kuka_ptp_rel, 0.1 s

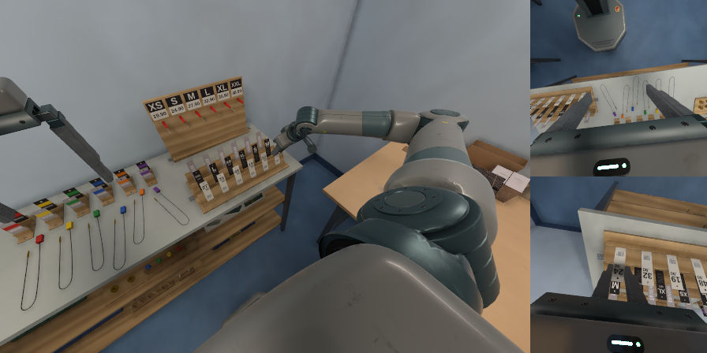R joints 46 78 -57 120 -125 63 -133, 579 -460 88, 52 0 -86, 0 100 0, 27. L joints 117 35 -87 116 -62 96 -97, 473 130 373, 0 0 -100, 0 100 0, 128. Torso joints 706. Base. Camera 117 -48 620, 53 -39 -75, -60 -80 0

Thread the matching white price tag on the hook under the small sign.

R: PTP_REL {A1 1.24, A2 -0.15, A3 0.67, A4 -0.05, A5 1.39, A6 1.43, A7 -0.74}
R: GRIP(24.6)
